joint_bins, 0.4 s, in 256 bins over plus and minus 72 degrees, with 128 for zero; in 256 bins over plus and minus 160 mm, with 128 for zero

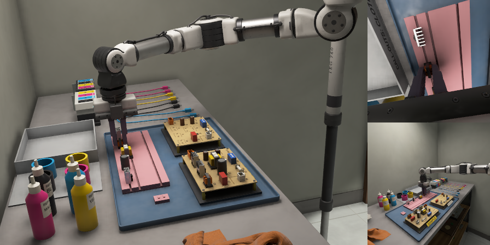R joints 40 85 -89 70 85 -89 -57, 867 -58 40, 0 0 -100, -100 6 0, 16. Torso joints 666. Base. Camera 980 1039 490, -25 -90 -36, -95 29 -7

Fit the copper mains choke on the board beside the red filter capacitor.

132 131 130 140 130 124 135 25 127 128 128 128
